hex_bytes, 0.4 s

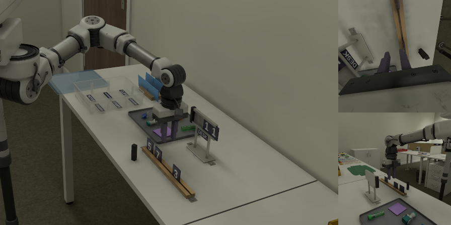R 48 746 1306, 1 100 0, -87 1 -50, 26. Camera 846, 3 45 89, 100 -7 0

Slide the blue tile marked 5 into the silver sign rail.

5EC94B8A3800800800C36
